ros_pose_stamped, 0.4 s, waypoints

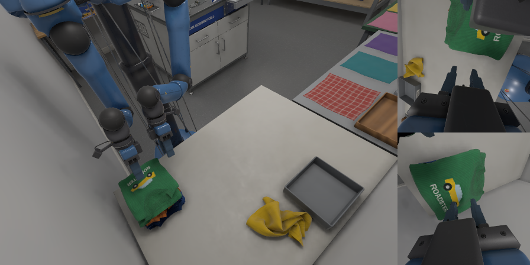R 439 -305 185, 39 -19 -90, 92 4 39, 33. L 438 -168 185, 39 -19 -90, -92 -4 -39, 34. Base. Camera 891 -244 796, -56 28 -78, 61 78 -16
right_pose: {position: {x: 0.4389, y: -0.3053, z: 0.1852}, orientation: {x: 0.689, y: 0.690, z: 0.074, w: 0.210}}
right_gripper: {position: 0.0332}
left_pose: {position: {x: 0.4379, y: -0.1680, z: 0.1854}, orientation: {x: -0.689, y: 0.690, z: -0.212, w: 0.072}}
left_gripper: {position: 0.0341}
base: {forward: 0.0000, left: 0.0000, turn_left: 0.000}

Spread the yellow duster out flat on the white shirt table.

right_pose: {position: {x: 0.4390, y: -0.3051, z: 0.1852}, orientation: {x: 0.689, y: 0.690, z: 0.074, w: 0.210}}
left_pose: {position: {x: 0.4381, y: -0.1680, z: 0.1854}, orientation: {x: -0.689, y: 0.690, z: -0.212, w: 0.072}}
base: {forward: 0.0651, left: 0.0410, turn_left: 0.002}
